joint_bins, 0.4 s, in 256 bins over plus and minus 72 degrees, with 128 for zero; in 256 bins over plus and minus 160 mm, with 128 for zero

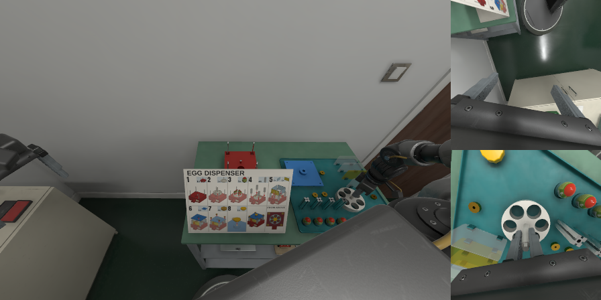R joints 67 87 -119 73 -39 12 66, 244 -739 76, 0 0 -100, -28 96 0, 13. L joints 139 39 -122 124 -70 31 -145, 430 279 461, 0 0 -100, -71 71 0, 110. Torso joints 918. Base. Camera 124 -30 774, 63 -26 -73, -38 -93 0

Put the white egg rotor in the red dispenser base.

131 128 131 129 123 126 128 1 128 128 128 128 128 128 128 255 128 128 128 128
